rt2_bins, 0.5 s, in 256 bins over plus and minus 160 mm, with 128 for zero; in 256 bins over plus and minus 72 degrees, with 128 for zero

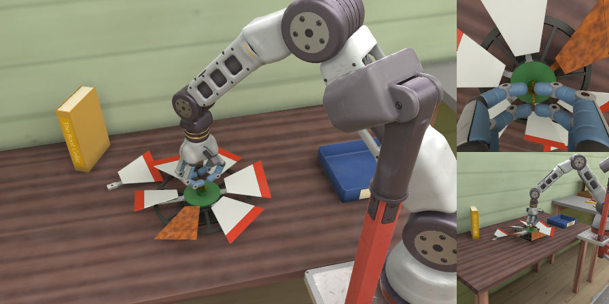R 702 398 106, 1 1 -100, -37 93 0, 8, tips 18 -15 129, 18 10 128, -18 10 128, -18 -10 128. Base. Camera -147 470 884, 77 -13 -63, -20 -98 -4

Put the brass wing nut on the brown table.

0 128 128 115 128 128 128 228 128 127 129 128 132 130 128 132 130 128 124 130 128 128 128
